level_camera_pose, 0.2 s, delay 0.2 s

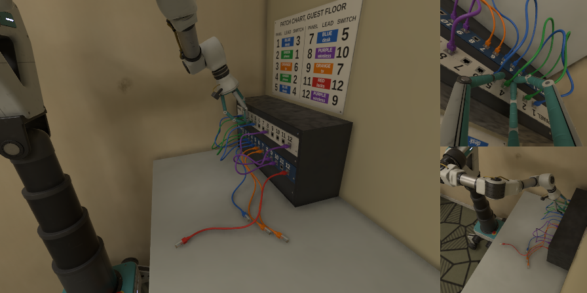R 82 251 823, 38 91 17, -42 0 91, 15, tips 0 -28 200, 6 3 199, -6 3 199. Base. Camera 1262, -3 40 92, 100 6 0
R520563456538591517458500591015t500500500i500500500m500500500 B500500500

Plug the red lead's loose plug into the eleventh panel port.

R514556452539591515464500593016t500499499
